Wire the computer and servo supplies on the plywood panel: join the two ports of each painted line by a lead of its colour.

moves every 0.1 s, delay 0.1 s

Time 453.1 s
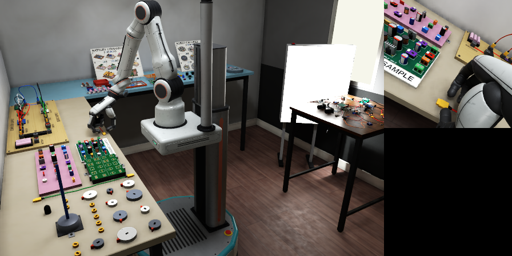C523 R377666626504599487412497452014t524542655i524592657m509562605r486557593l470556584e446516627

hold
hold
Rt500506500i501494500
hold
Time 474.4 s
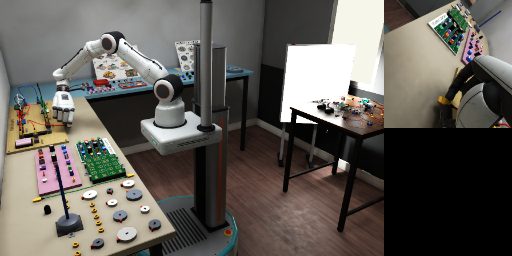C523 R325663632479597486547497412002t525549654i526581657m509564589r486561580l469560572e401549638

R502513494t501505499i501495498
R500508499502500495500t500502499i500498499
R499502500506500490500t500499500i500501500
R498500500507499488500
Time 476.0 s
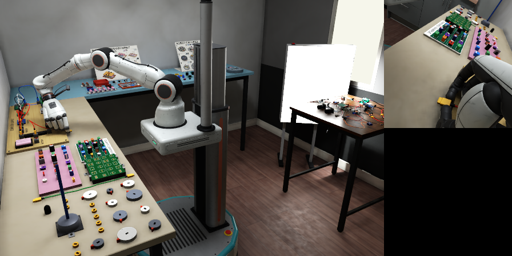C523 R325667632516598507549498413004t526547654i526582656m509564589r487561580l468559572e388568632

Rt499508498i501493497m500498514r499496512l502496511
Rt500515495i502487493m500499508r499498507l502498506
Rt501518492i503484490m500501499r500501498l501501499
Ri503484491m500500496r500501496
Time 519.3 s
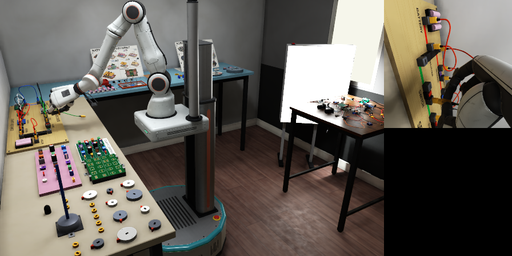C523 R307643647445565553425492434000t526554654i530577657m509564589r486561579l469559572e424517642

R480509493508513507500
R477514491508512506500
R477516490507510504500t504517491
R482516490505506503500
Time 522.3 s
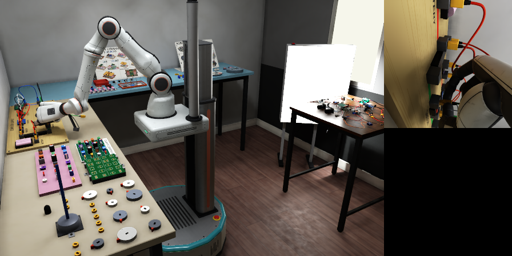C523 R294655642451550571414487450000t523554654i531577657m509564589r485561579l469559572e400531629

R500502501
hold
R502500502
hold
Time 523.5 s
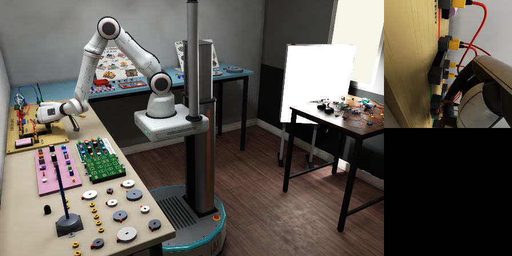C523 R294655642451552570414486451000t523554654i526578658m509564589r485561579l469559572e400531630

hold
R501500500498499500500t503514493i503485491
R501503499t503510496i502489494m500500499l500501499
R501503500t503508497i502490495
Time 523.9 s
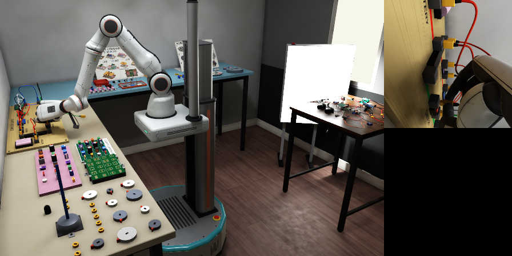C523 R294655642451555568414485451000t523554654i526578658m509564589r485561579l469559572e402530631

R501502500l501500500
Rt503509496i502490494m500500501
R501501501t503511495i502488493
Rt504513494i503486492
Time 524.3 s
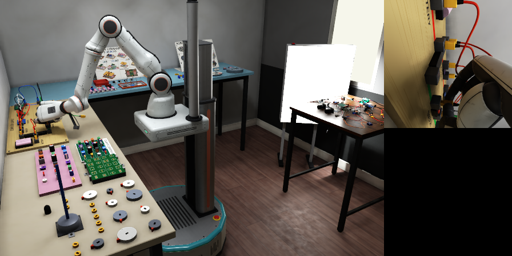C523 R294655642451555568414485451000t522553654i526577658m509564588r485562579l469560572e401530631

Rt504516492i503484490
R500501502t504517491i504482489
R500502502t504518491
R501502501
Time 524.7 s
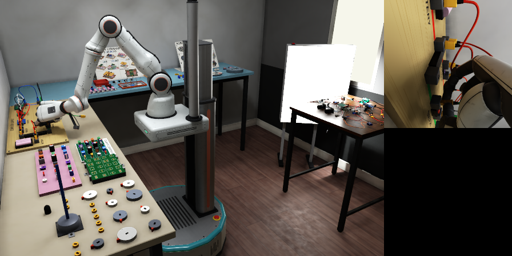C523 R294656642451555567414485451000t521554654i527577657m509564589r485562579l469560572e401530631

R501501500
R501501501
R500501502
R501501501
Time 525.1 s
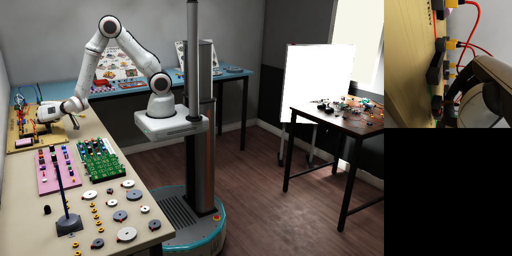C523 R294656642451555567414485451000t521554654i526577658m509564589r485562579l469560572e401530631

R502501500
hold
R501501501
hold
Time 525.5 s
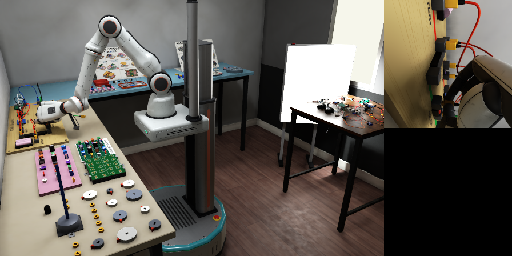C523 R294656642451555568414485451000t521554654i526577658m509564589r485562579l469560572e401530631

hold
R501494501
R503486502
R511480505498499500500t505516492i504483489
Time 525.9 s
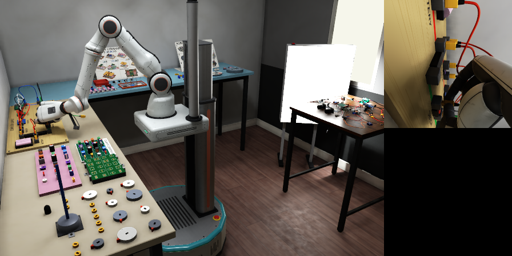C523 R294654642451555568414485451000t522554654i526577658m509564589r485562579l469560572e403529632

R520478509494497499500t505512495i503487493m500500499
R526481510490494497500t504508497i502490495
R529486508486492495500t504510496i502489494
R527491506485492494500t504512494i502487492
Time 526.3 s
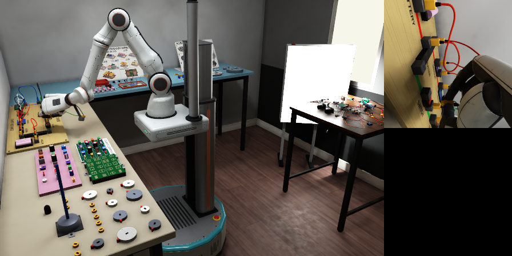C523 R305646645449566555418481446000t522553655i526577658m509564588r485562579l469560572e418519640

R523494505486493493500t504515493i503485491m500500501
R520496504487494493500t504517492i503483490
R518496503488494493500t504518491i503482488
R517497502489495493500
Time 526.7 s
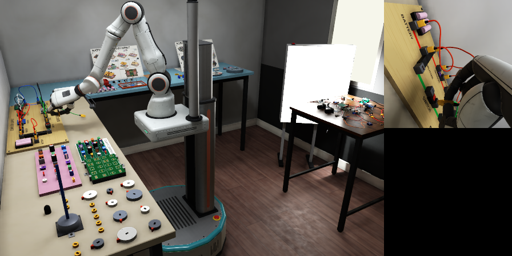C523 R313645646450578539421479442000t523554655i530577658m509564589r485562579l469560572e430515645

R518498502490496493500
R517499501490496493500t505518491
R517500501490496492500
R517501501490496492500
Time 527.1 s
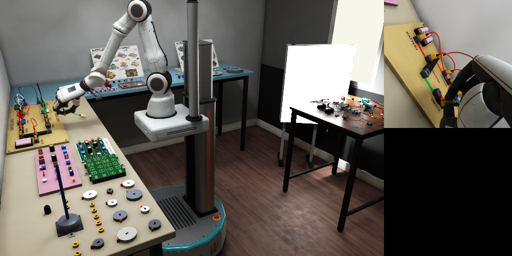C523 R321645646458588522424478439000t521554654i527577658m509564589r485562579l469560572e436513647

R517501501489495491500
R518502500489495490500
R518504500489494488500
R519505500488494486500
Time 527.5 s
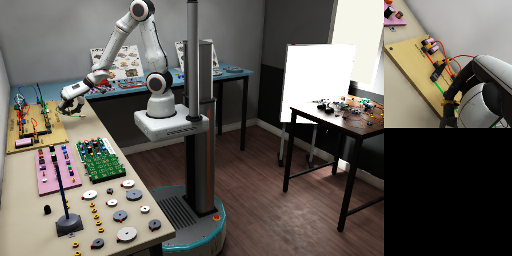C523 R329646645468594507425479437000t521554654i527577658m509564589r485562579l469560572e437513650

R517505500488494485500
R516506499489493485500
R515508499489493484500
R514509499489494484500
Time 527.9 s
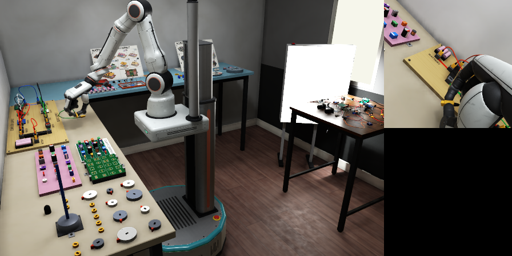C523 R338649644492599487428485432000t521554654i527577658m509564589r485562579l469560572e430516654

R513510498490494484500
R512511497490493484500
R512513497490493485500
R512516497491494485500
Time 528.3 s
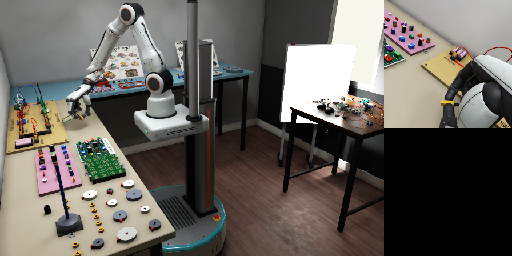C523 R345654643517595474432492427000t521554654i527577658m509564589r485562579l469560572e417521661

R511521497492495486500
R509525497493495488500
R506524499495497492500t506516492i503483490
R502518500498499496500t504513494i502486492
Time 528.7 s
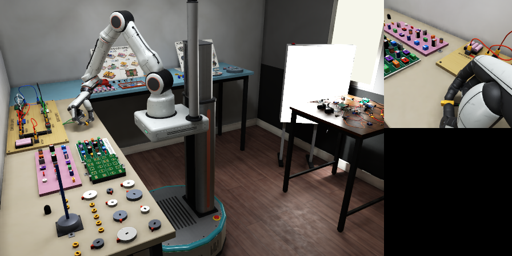C523 R350663641535588467436496423000t521554654i527577658m509564589r485562579l469560572e403531667

R501509500t501505498i501495498l500500501
R501502499500500500500t499500500i501500500l500500501
Rt500499500i501501500l501500500
Rt500498500i500502500l501500500
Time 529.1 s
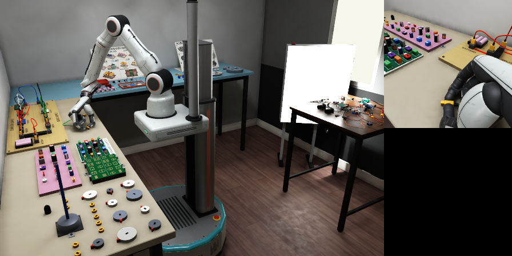C523 R350666641537586466437497423000t521553655i527578659m509564589r485562579l468560572e401533668

Rt500497500i499502499
Rt501494500i499507499m500499503r500499502l500499502
Rt502494500m500499508l501497506
Rt503497500m500499508r501497508l501498505
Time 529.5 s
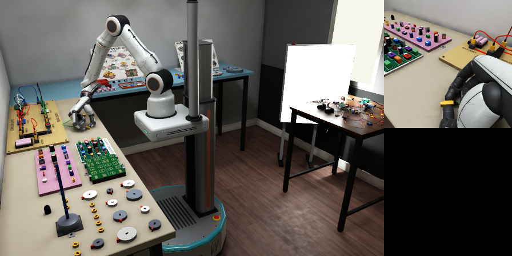C523 R350666641537586466436497423006t522547655i526585657m509563592r485561581l468558574e401532668

Rt502501500i499501499m500500509r500498505l502498507
R499499501m500499508r500498509l501500505
R495499504500496500500t501502500i500499499m500500503r500499507
R490499507499493499500i500499500m500500503r500499506l500500502
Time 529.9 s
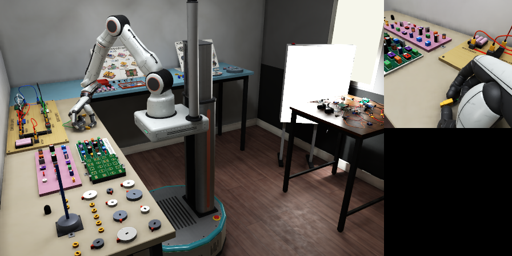C523 R349666642538587467438497421005t524548655i525586657m509562602r486558591l469557581e400533668

R487499508499492498500m500500503l500500502
R488499508499492498500
R493499505r500500501l501499501
R498499502500498500500l501499501
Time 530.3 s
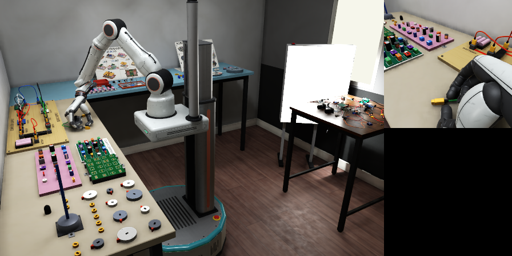C523 R344666645543585470446497416004t524548655i525586657m509562605r486557593l469557583e395539669

R501499500
Rl501499501
hold
hold
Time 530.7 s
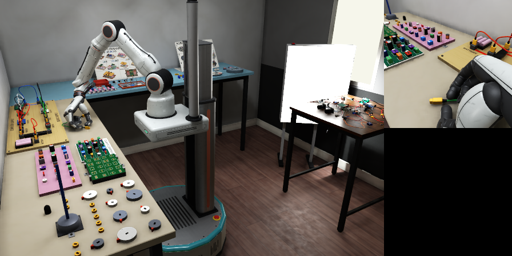C523 R344666645543585470447497415004t524548655i525586657m509562605r486557594l470555584e395539669

R501499499
R501499498
hold
hold
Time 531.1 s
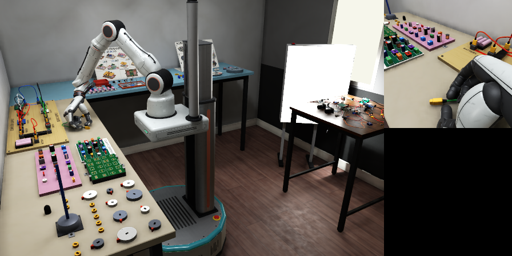C523 R344666645543585470447497415004t524548655i525586657m509562605r486557594l470555584e395539669

hold
R499499499500493501500i500499499
R497499497501487502500t501504498i501496498m500500499r500500498l500501499
R498500497501490501500t500505500i501495500m500500501r500500499l500501500
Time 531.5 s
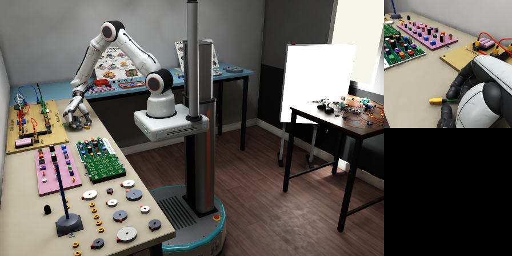C523 R343666644545586476457497410001t525550654i526584656m509562604r486557593l470556584e393540668

hold
Ri500496501r500500501l500500501
Rt500503500i500495500
Ri500495500
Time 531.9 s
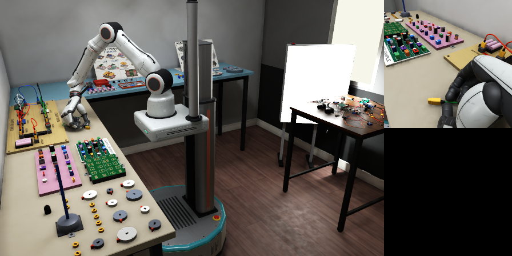C523 R343666645545586477459497409000t525554655i526578657m509562606r486557594l469556585e392541668

Rt500504500i501495500
Rt500504500i501495499
Rt500504500i501495499
R501496500t500500499i500498499
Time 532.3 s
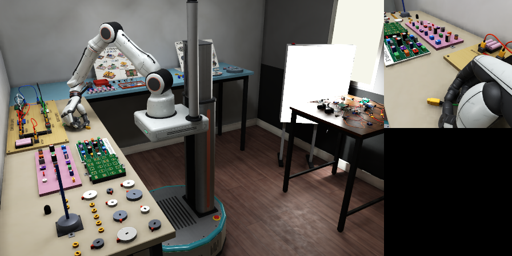C523 R343666645545586476459497409000t525557655i527575658m509562606r486557594l469556585e392541668

R501492499t500504497i500495497m500500498r500500498l501500499
R501488499m500500497r500500497l501500497
R501487500t500505498i501494497m500500496r500500496
R501491500t500506498m500500496r500501496l500500497
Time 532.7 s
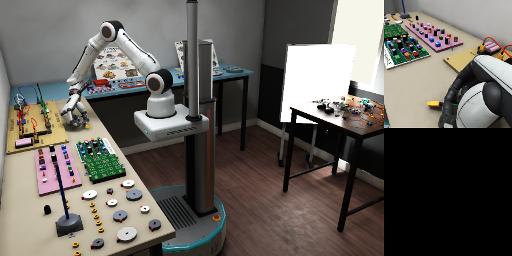C523 R343661645545586477459497409000t525556655i526574657m509562602r486557591l470556582e394538667

Ri501493497m500500496l500501497
Rt501507497r500501497
Rt501508496i502492495m499500498
R501499500m499500498r500501498l501500499
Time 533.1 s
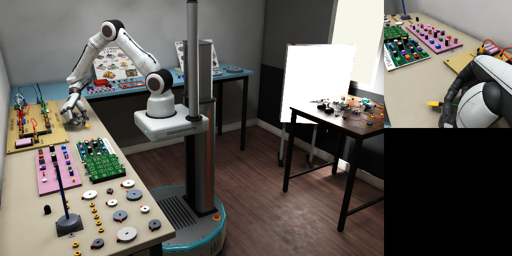C523 R343661644545586476459497409000t525556655i526574657m509562599r486558587l469557579e394538667

Rt501509496i502491495m500500498l501500498
Rt500509495m500500498r500501498
Rt500510495i501490494
Rm500500498
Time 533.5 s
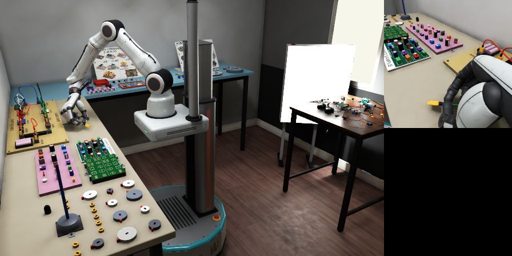C523 R343661644545586476459497409000t525557655i526574657m509562596r486559585l470557577e394538667

Rt501511494i502489493r499500499l500500499
Rt501512494m500501498r499501498l500501499
Ri502488493
Rt502513493i503488492l500501499
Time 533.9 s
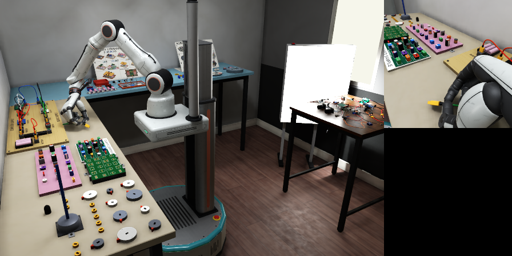C523 R343661644545586476459497409000t525557655i526574657m509563594r486559584l469558576e394538667

Ri503487492m500500499r500500499
Rm500500498r500500498l501500499
Rt499511494i498490494m500500499
Rt497508496i496493496m500500501r500501500
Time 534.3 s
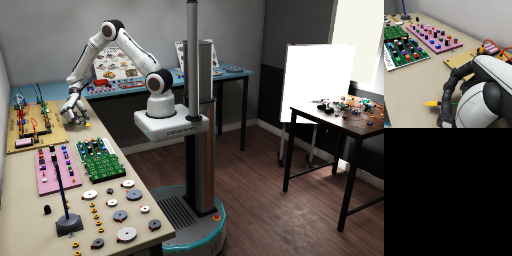C523 R343661644545586476459497409000t528557655i531573657m509563593r486559583l469558575e394538667

R500490499501502503500t497505497i496496497m500499503r500500502l501499502
R499479499502504505500m500499504r500499504l501499503
R499473499503507509500
R499474499504510512500t501506497i501494496m500500502l500499502
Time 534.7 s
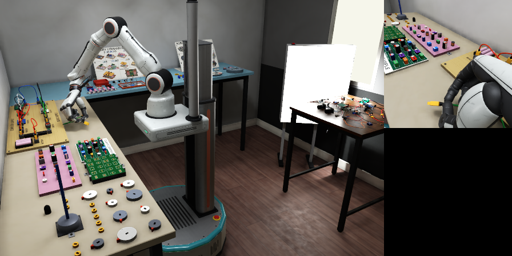C523 R342654644537590476453496412000t524557655i526574657m509562596r486558586l470557578e402531665

R499478499505511513500t501507497i501493496
R498482499505511513500
R497486500505512513500t501508497i502492496l501500500
R497488500505512513500t501508496i502491495r500500499l501501499
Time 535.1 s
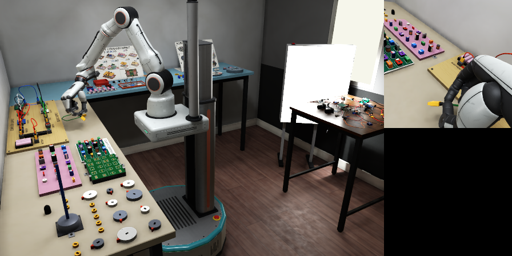C523 R339646644514597478440491421000t524557655i526575657m509562597r486558587l469557579e418520659

R496490499506512513500t501509496m500501499
R494491498506512513500t501509495i501490494r500501499
R493492498506512513500t501510495r500501499l500500499
R493493499507512513500i502489494m500500499
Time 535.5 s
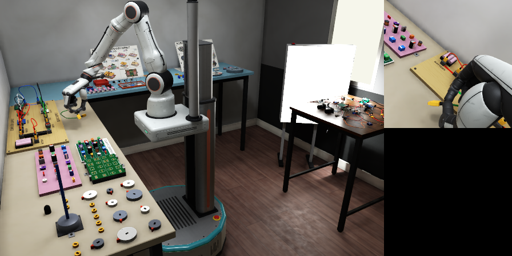C523 R335642644489599487427483434000t524557655i526574657m509563596r486559585l469557577e432515653

R492495499507511513500t501511494i502489493m500500499r500500499l500500499
R491496499507512512500i503488493m500500498r499500498l501500499
R490496499507512511500t502512494
R490495498507512511500i502487492l501501499
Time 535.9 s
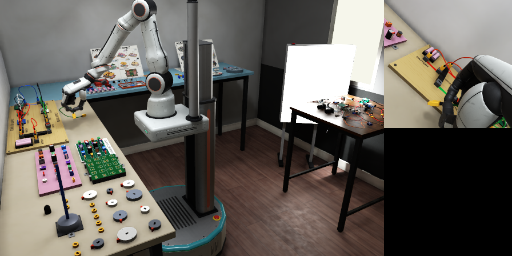C523 R330641645472596499420477444000t526557655i530574657m509563594r486559584l469557576e442513648

R490495499507511509500t500510495i499490494r500501499
R490495500507510507500t499507496i499493495r500501500
R489495500506509507500t501506497i501494496m500500502r500500501l501499501
R489495500505508506500i500493496r500499502l501499502
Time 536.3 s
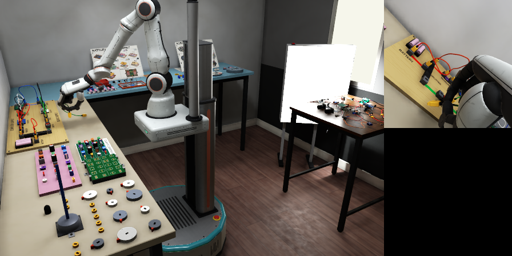C523 R325639645462591514415472456000t525557655i527574657m509563595r486559584l470558576e445512646

R488494501505508505500t501507496
R489495501506508504500t501508496i501492495
R490496501506508504500t501509496i502491495
R490496501506508504500t501509495
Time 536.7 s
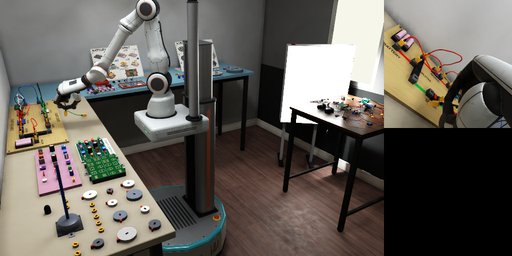C523 R320637646460588526412470464000t524557655i527574657m510562596r486559586l470557578e444512645

R489497501506508504500t501510495i502490494l500500499
R488498500506508503500i502489494r500500499
R488498500506508503500t501511494i502489493m500500499
R488498499507510502500r500501499
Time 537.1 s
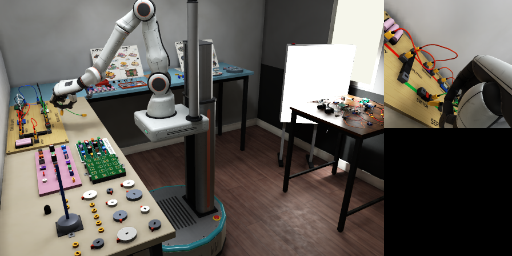C523 R316636646460584536409469472000t524557655i527574657m510563596r486558585l469557577e440513644

R487499498507511501500t502512494i503488493m500500498r500501499l501501499
R486500497508511501500t502513493i503487492
R485500496510513500500r500501498
R485501495510514499500t498512494i496491494
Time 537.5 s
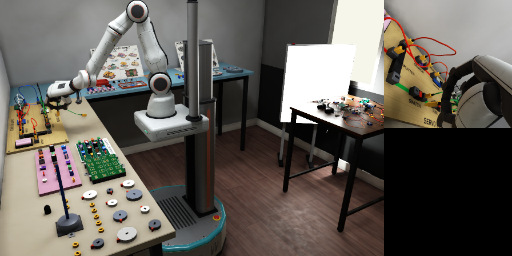C523 R309635645468578554405471486000t526558655i535571656m510563594r486560583l470558576e430515639

R484502495510515498500t497513493
R483504495511516498500i495491495
R481506495511516498500t502512494i498489493m500500499l500500499
R480510494510515498500t503513493i501487492
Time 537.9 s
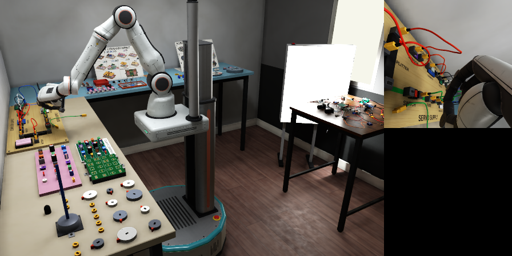C523 R303637644483570569403474503000t523558654i527573657m510562594r486560583l469558576e414523629

R479514493509514497500t503509496i502492495
R483517494508510498500t503510495i502491494m500500501r499500501l501500501
R488516495505506499500t504515492i503486491
R494511498i503485491m500501499r500500499l501500500
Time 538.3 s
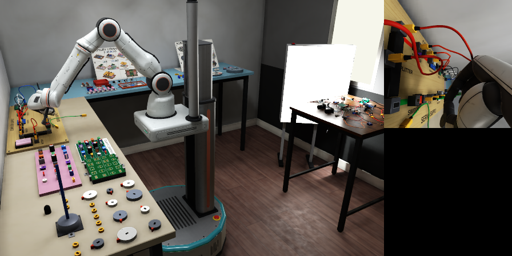C523 R296644641498563578404477517000t523559654i527573657m510562594r486560583l469558576e399535621

Rt504516492i503485490l500500498
Ri503484490m500501497r500501497l500501498
Rt504516491l500501498
R500499500500500500500t504517491i503483489m500500498
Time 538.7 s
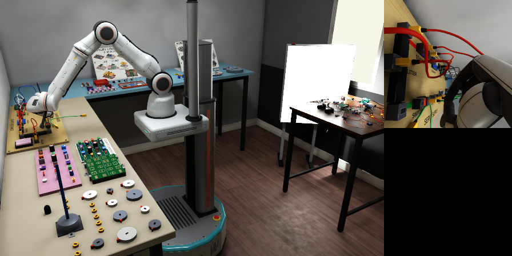C523 R296645641498563578404477516000t523559654i527573657m510564591r486561581l469559573e398536620

Rr500501499
Rt503510495i501490494m500501498r499501498l500501498
Rt503506497i501494496m500501496r499501497l500501497
Rt502503498i501497498r500501497
